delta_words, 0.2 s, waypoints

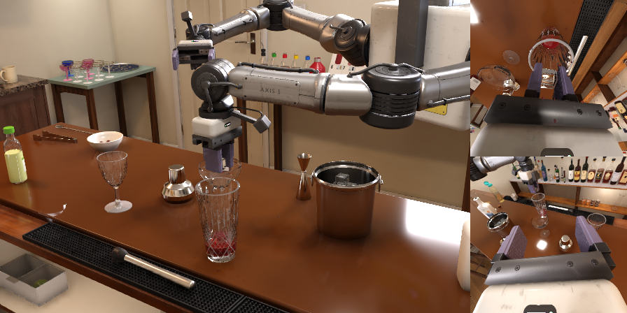R -126 288 1480, -4 17 -98, -100 0 4, 87. L -48 411 1036, 1 100 0, -61 1 -79, 24. Base. Camera 629, -1 36 93, 100 4 0

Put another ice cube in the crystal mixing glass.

R right 0 tipaway 0 L left 6 down 1 near 2 tipaway 0 close 24 B500500500
